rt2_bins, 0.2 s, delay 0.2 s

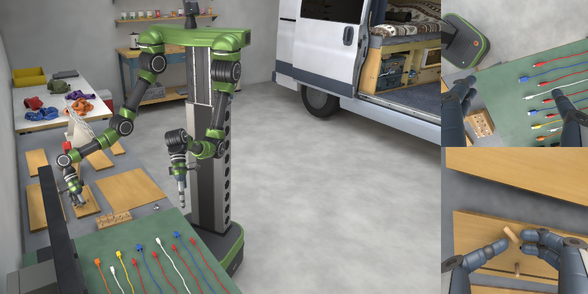R 625 -334 15, 0 0 -100, -23 -97 0, 17, tips 0 -17 129, 12 17 130, -12 17 130. L 576 272 238, -3 4 -100, 82 57 -1, 125, tips 0 72 145, 12 -70 147, -12 -71 146. Base. Camera 1589 999 1045, -79 -43 -43, -47 88 -1

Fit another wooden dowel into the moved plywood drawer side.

0 128 128 128 128 128 128 235 128 132 128 128 123 128 128 124 128 128 128 128 128 128 128 2 128 128 128 128 128 128 128 128 128 128 128 128
